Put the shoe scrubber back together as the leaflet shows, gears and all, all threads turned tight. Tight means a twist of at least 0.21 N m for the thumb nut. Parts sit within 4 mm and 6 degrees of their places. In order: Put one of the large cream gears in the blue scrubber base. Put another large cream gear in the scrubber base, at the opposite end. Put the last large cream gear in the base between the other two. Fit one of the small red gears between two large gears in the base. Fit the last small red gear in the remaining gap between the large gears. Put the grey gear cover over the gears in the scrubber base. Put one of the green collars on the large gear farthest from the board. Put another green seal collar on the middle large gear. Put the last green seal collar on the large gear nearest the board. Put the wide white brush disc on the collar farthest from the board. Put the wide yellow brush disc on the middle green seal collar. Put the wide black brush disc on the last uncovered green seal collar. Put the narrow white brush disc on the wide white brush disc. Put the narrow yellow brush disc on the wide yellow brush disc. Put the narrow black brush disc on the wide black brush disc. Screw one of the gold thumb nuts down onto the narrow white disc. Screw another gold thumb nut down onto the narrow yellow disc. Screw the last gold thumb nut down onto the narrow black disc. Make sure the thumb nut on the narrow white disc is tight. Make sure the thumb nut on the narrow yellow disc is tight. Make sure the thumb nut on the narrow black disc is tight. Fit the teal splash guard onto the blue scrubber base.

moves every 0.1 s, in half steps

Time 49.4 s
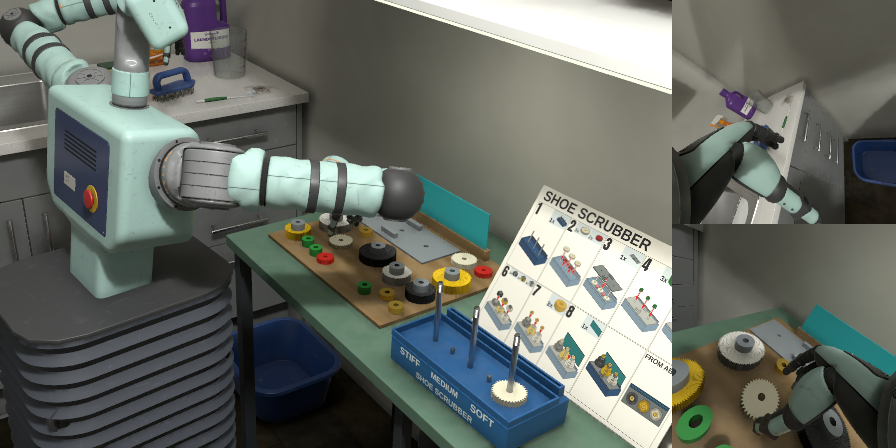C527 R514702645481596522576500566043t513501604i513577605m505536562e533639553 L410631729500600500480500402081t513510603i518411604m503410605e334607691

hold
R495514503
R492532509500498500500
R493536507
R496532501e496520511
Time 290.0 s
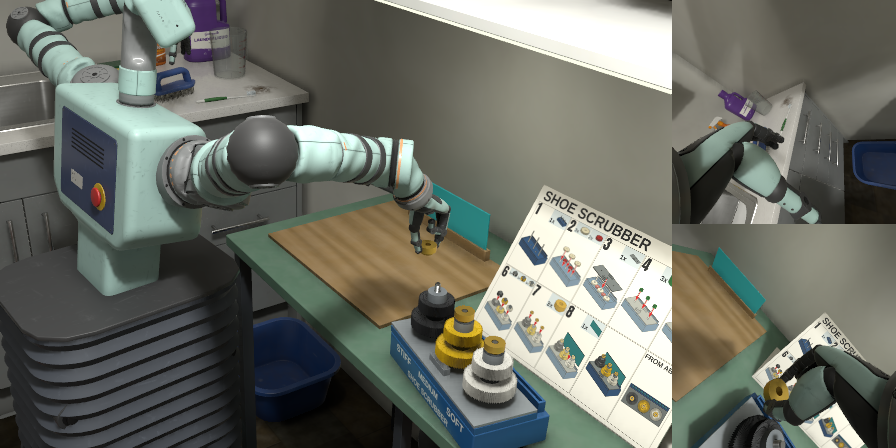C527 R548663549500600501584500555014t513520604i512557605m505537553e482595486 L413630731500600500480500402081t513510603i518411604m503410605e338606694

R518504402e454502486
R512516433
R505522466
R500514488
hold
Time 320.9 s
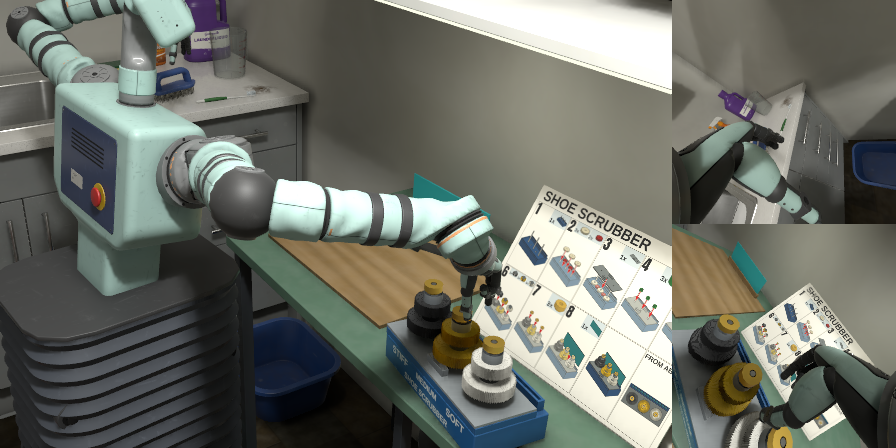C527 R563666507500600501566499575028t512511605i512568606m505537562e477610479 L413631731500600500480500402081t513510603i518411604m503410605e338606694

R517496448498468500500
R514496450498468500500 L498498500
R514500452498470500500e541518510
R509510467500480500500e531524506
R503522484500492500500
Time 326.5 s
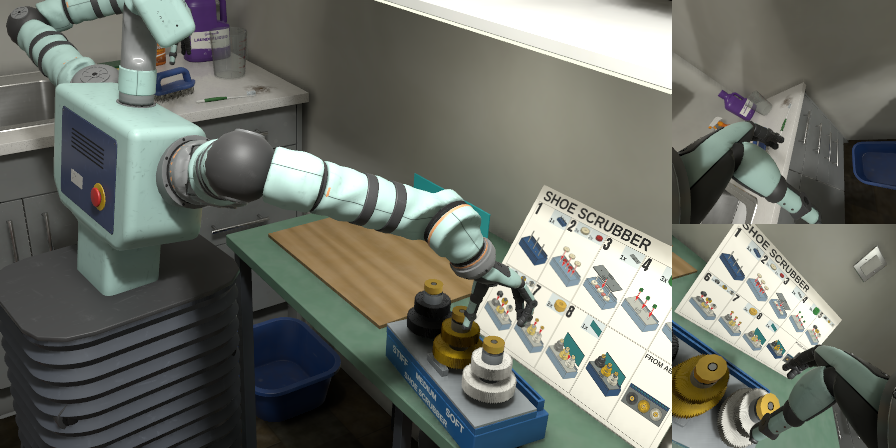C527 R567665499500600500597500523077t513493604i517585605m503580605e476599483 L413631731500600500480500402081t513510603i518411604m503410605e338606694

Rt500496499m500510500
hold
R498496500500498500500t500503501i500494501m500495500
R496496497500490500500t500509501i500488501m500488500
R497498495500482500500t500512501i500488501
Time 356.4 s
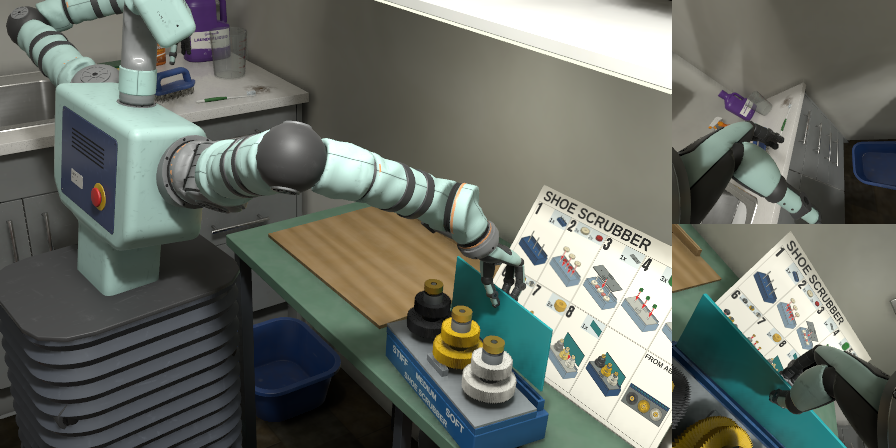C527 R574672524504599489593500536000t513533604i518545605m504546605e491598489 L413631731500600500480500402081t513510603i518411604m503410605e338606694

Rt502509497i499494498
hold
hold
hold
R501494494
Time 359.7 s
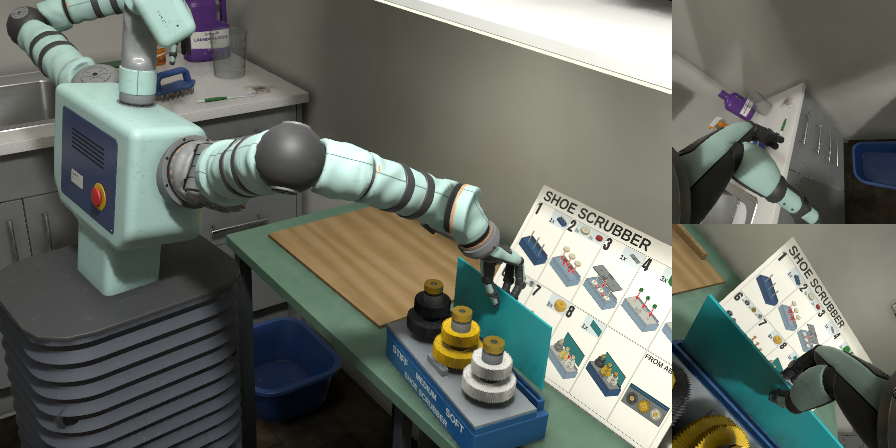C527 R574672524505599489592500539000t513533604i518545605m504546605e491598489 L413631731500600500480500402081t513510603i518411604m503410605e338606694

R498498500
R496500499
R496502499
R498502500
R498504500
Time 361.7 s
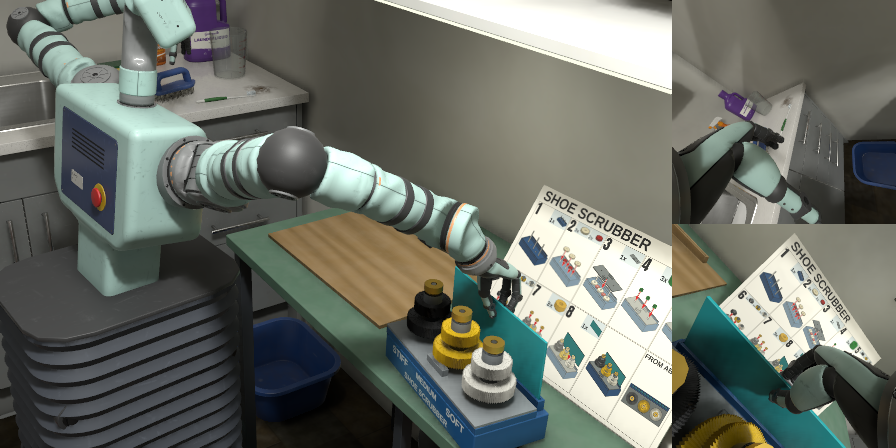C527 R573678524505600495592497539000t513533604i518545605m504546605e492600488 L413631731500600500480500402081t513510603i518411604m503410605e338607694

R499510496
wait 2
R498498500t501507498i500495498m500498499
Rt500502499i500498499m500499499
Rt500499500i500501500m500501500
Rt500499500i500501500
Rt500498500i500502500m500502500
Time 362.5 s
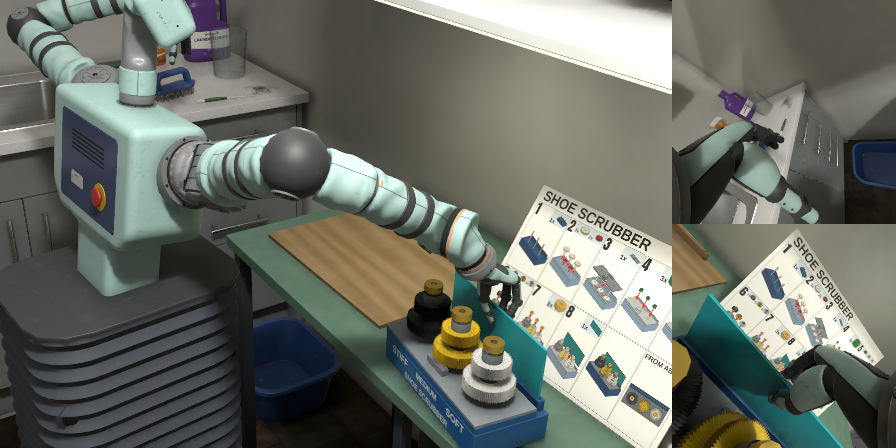C527 R574680523505600495592497539002t513531604i518546605m504547605e493600488 L413631731500600500480500402081t513510603i518411604m503410605e338607694

R498494500t500498500i500503500m500503500
R498478500t500494500i500507500m500506500
R498458498t500489500i500512500m500511500
R498434498t500484500i500516500m500516500
R494412499
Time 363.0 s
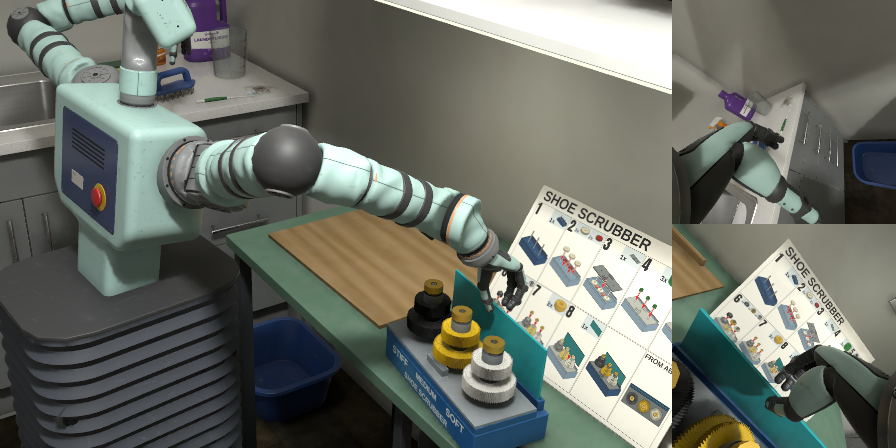C527 R574671523506600495592497539023t513522604i518558605m504557605e489598488 L413631731500600500480500402081t513510603i518411604m503410605e338607694

R481402494
R466404485
R451416480i500501500e438492485
R444434476
R453456478
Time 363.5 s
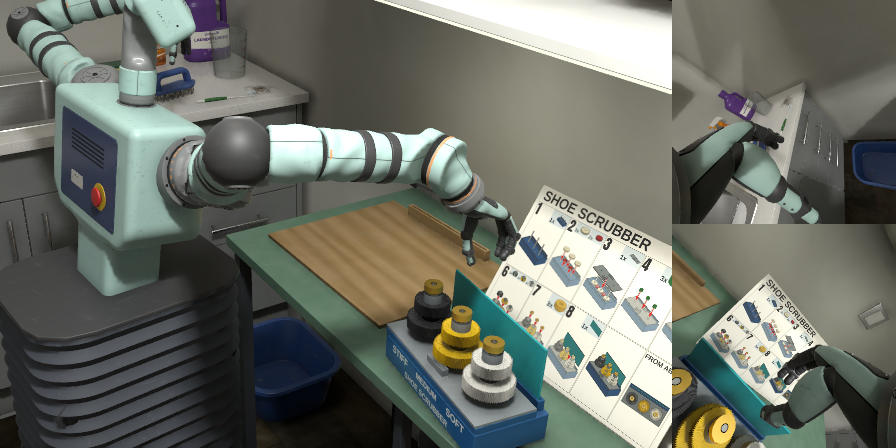C527 R564648519506600495592496539039t513513604i518565605m504565605e473595484 L413631731500600500480500402081t513510603i518411604m503410605e338607694

R468472485
R485484493
R495494497
hold
hold
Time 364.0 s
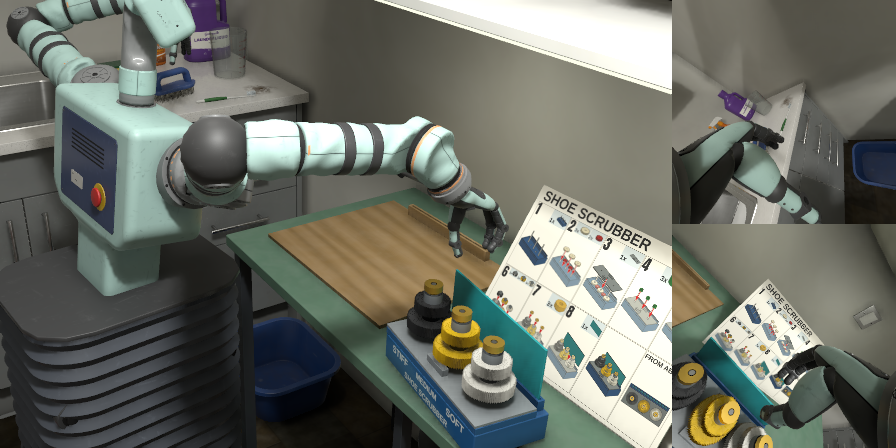C527 R560645517506600495592497539039t513513604i518565605m504565605e468594484 L413631731500600500480500402081t513510603i518411604m503410605e338606694

hold
R498496500
hold
hold
hold
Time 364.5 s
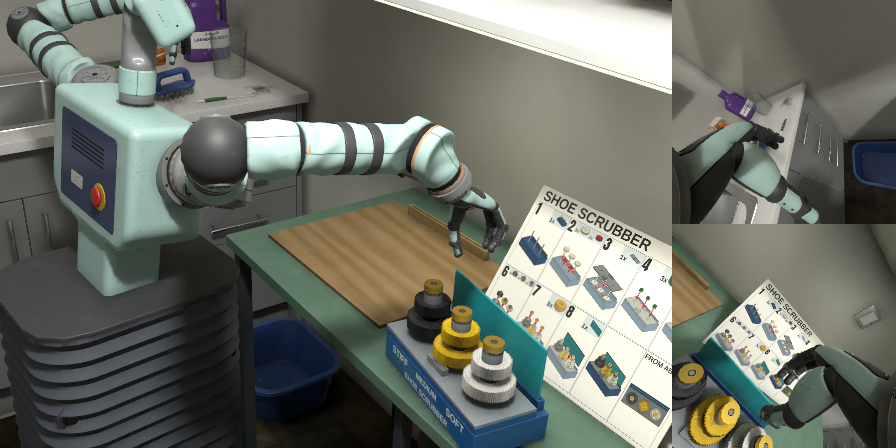C527 R560645517505600495592497539039t513513604i518565605m504565605e468594484 L413631731500600500480500402081t513510603i518411604m503410605e338606694

hold
hold
hold
hold
hold
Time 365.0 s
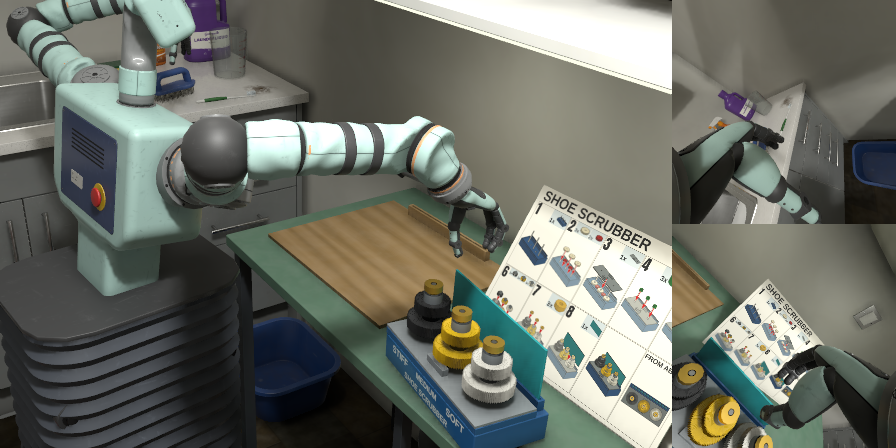C527 R560645517505600495592497539039t513513604i518565605m504565605e468594484 L413631731500600500480500402081t513510603i518411604m503410605e338606694

done
